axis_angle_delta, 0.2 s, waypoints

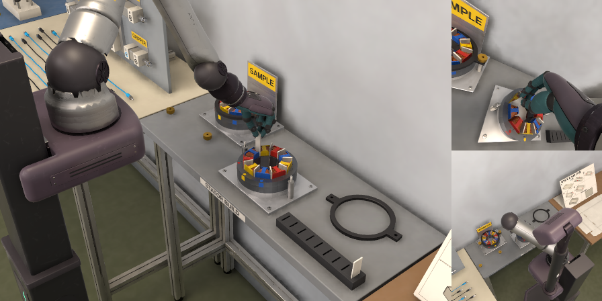R 499 -6 980, 6 -1 -100, 96 -28 6, 0, tips 14 40 125, 24 53 125, 7 55 125, -10 43 56, -22 42 51. Base. Camera -268 -969 1806, 46 67 -58, 81 -58 -2

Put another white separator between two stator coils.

position: 0.0 0.0 -0.5; rotation: -0.33 -0.88 0.34 0.1; thumb: 0.0 1.1 -0.4; index: -0.1 -0.5 -0.2; middle: -0.1 -0.6 -0.3; ring: 0.0 0.0 0.0; little: 0.1 0.0 0.0
base: 0.0 0.0 0.0
